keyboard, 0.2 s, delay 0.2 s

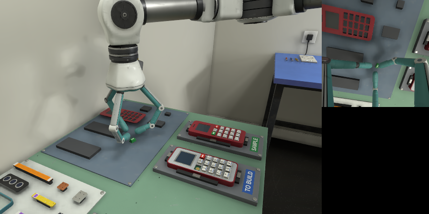R -76 305 446, 0 100 0, 71 0 -70, 21, tips 0 -17 168, 14 9 168, -15 8 168. Base. Camera 1105, 0 43 90, 100 1 0

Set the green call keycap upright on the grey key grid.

> f5 x1
